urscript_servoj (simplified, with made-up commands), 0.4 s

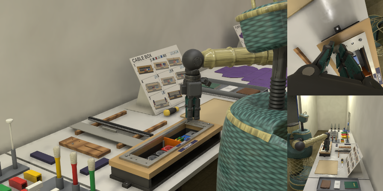R joints 116 51 83 126 111 92 12, 555 -156 101, 0 -1 -100, -88 47 0, 18. Torso joints 366. Base. Camera -621 964 698, 77 -57 -30, -60 -80 -2
servoj([2.0231, 0.8965, 1.4551, 2.1951, 1.9412, 1.6089, 0.2121])
rq_move(215)
set_torso([0.366])
set_base([0.000, 0.000, 0.0000])

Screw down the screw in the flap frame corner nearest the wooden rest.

servoj([1.9390, 0.8946, 1.5421, 2.1747, 1.9157, 1.6597, -0.6065])
set_base([0.000, 0.000, 0.0001])
